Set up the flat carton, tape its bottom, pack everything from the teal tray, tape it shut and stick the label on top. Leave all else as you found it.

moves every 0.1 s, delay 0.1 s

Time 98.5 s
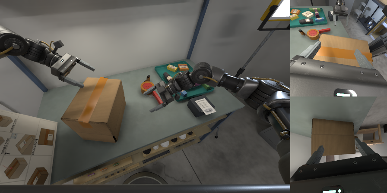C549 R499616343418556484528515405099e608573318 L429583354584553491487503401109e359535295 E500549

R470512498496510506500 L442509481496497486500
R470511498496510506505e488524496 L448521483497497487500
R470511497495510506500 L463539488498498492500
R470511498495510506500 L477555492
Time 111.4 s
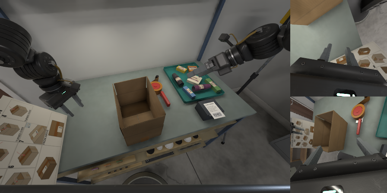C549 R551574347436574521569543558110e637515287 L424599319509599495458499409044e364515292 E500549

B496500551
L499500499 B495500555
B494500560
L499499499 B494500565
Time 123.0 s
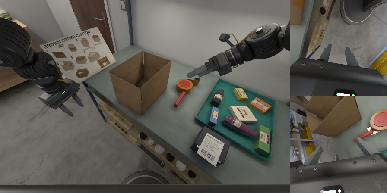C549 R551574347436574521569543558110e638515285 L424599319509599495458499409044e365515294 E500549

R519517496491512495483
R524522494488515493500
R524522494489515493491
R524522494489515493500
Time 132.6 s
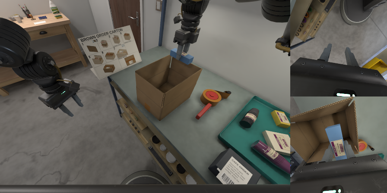C549 R543571379500600500578500563034e563499318 L424598319509599495458499409044e365515294 E500549

hold
hold
R500522500
R499545500
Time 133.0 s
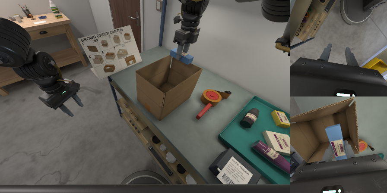C549 R543571379500600500578500563034e564499318 L424599319509599495458499409044e365515294 E500549

R499559500
R500558501
R500557500501499501500
R500556499
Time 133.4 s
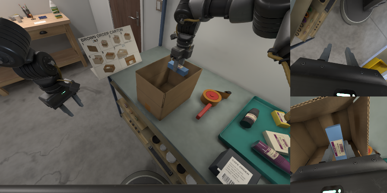C549 R543592379500600499578500563034e570510324 L424599319509599495458499409044e365515294 E500549

R500555499
R500557499500500500500
R500557500e503541510
R500555500e500543509
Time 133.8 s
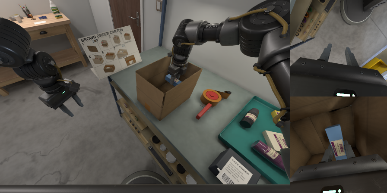C549 R543616379500600500577500564034e573524329 L424598319509599495458499409044e365515294 E500549

R501544500
R501532500
R500520500
R499515499500500500513
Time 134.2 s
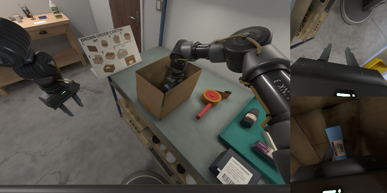C549 R543636379500600500577501564034e573540331 L424599319509599495458499409044e365515294 E500549

R500507500
hold
hold
hold
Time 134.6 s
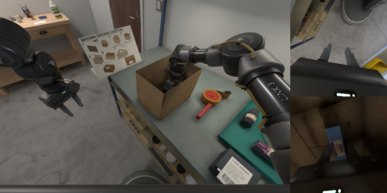C549 R543639379500600500577500564047e572541331 L424599319509599495458499409044e365515294 E500549

hold
hold
hold
R502500500
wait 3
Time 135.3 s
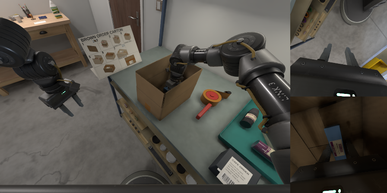C549 R543639379500600500577500564047e573541332 L424599319509599495458499409044e365515294 E500549

R500478500500500500503
R500456500500500500504
R500443500
R500443498
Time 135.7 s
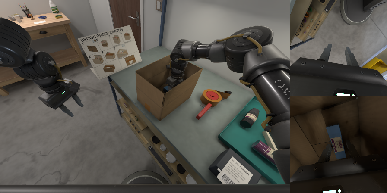C549 R543630379500600500577500564051e574536330 L424599319509599495458499409044e365515294 E500549

R500443499
R500445500500500500504
R500446500
R501444500
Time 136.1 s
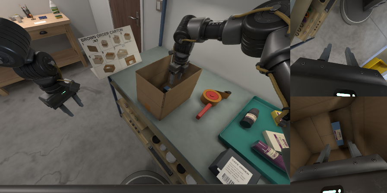C549 R543607379500600500577500564055e575521327 L424599319509599495458499409044e365515294 E500549

R505445498
R511447496499500499504e495466484
R523456492499503499500e505466482
R535464489499507499500e517470481
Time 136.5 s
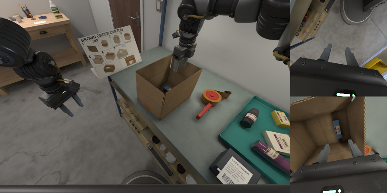C549 R545585378500600500577500564059e573507322 L425599319509599495458499409044e366515294 E500549

R546479486499510498500
R552489484499510498504
R554498483499510498500
R554501482500510498500
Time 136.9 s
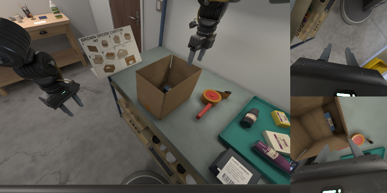C549 R562574373502600499584499554063e584498315 L424599319509599495458499409044e365515294 E500549

R553505482500510498500
R552507482500510498504
R552510483499511498500
R552512484499511498500
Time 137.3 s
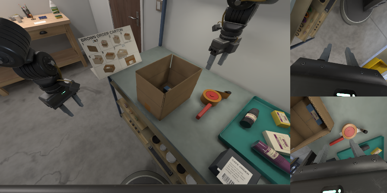C549 R584576366504600499591497542067e601498308 L424599319509599495458499409044e365515294 E500549

R552515484500510497500
R550517483500510497504
R549518483500510498500e528509484
R549519483500510498500
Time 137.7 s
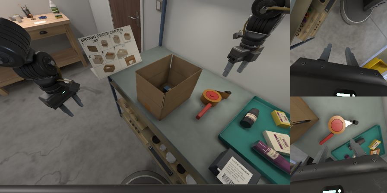C549 R605582359507600498596494527071e615502302 L424599319509599495458499409044e365515294 E500549

R550519483500510497500
R550518484500510497504
R551518484501510497500
R550518484501510498500
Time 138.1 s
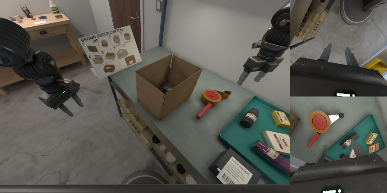C549 R626590352510599496599491513075e626507295 L424599319509599495458499409044e365515294 E500549

R550518483500511498500
R549518483500510497500
R549519483501510497500
R549518484501510497500
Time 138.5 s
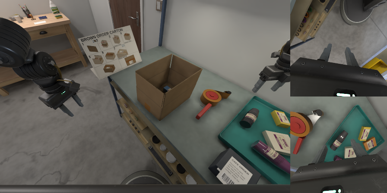C549 R649598345512599495599487497075e636516288 L424599319509599495458499409044e365515294 E500549

R550518484501510497500
R550518484501510497500
R550519483501510497500
R550518484501510497500e509525498
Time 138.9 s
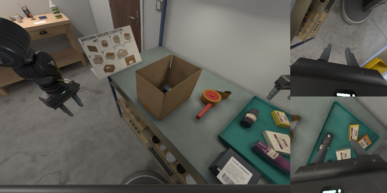C549 R667605339515599495598485484075e640521286 L424599319509599495458499409044e365515294 E500549

R550518484501510497500e507529501
R547517484501510497500e503528507
R530511490501506498500
R512504497
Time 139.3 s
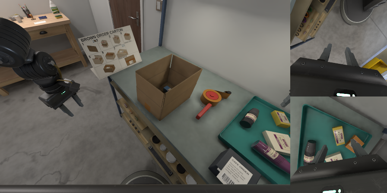C549 R687612332517598493594482470075e643532287 L424598319509599495458499409044e365515294 E500549

hold
hold
hold
hold
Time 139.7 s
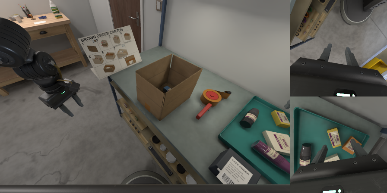C549 R690613331518598494593481468075e643534287 L424599319509599495458499409044e366515294 E500549

hold
R500501500
hold
hold
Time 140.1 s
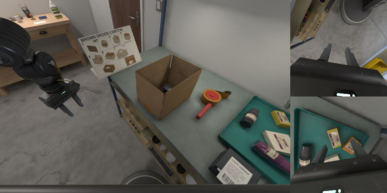C549 R690614331518598494593481468075e643534287 L424598319509599495458499409044e365515294 E500549

hold
R495520498
R492539495
R495547495e507527494
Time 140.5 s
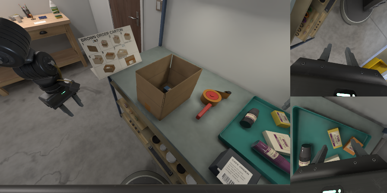C549 R689619331518598494593481468075e644535286 L425599319509599495458499409044e366515294 E500549

R501542498e503529500
R503534499
R502524499
R500512500
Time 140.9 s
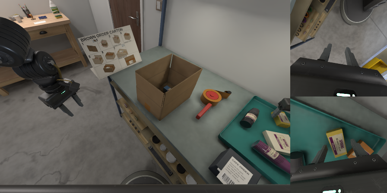C549 R689635330518598493593481468075e645545286 L424598319509599495458499409044e365515294 E500549

hold
hold
R500500500500500500460
hold
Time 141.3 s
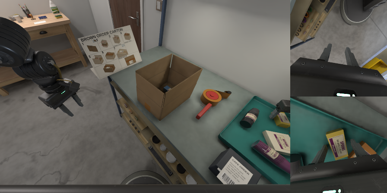C549 R689637330518598494593481468075e645547286 L424598319509599495458499409044e365515294 E500549

hold
hold
hold
hold
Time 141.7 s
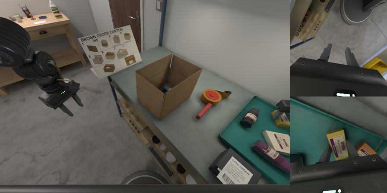C549 R689637330518598494593481468046e645547286 L424598319509599495458499409044e365515294 E500549

R500498500
R499491500
R498481500
R497470501
R497463501
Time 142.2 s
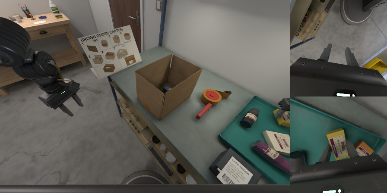C549 R688632330518598494593481468046e645545285 L424598319509599495458499409044e365515294 E500549

R498464500
R499469500
R500482500
R500493500
